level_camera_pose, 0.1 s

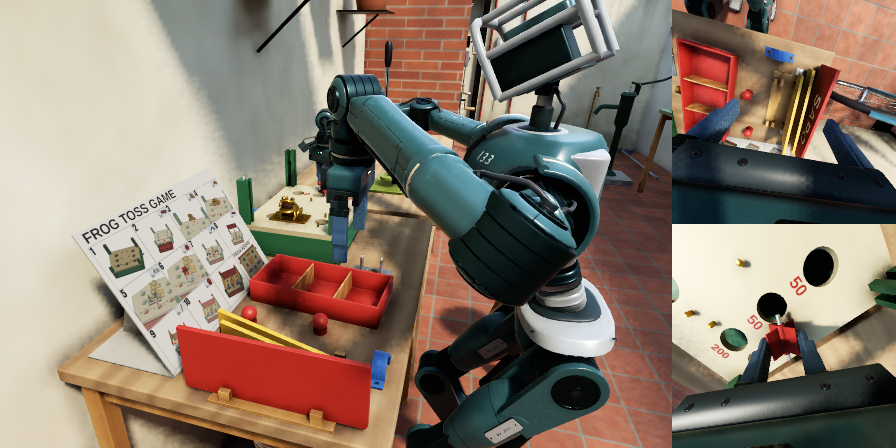R -30 440 1336, 0 100 1, -75 -1 66, 35. L 25 282 590, -1 100 0, -28 0 -96, 110. Base. Camera 563, 0 40 91, 100 -1 0
R492610584500600501425499566035 L506571398499600500472500404110 B500500500

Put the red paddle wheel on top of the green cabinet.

R492610584500600501425499566045 L506571398499600500472499404110
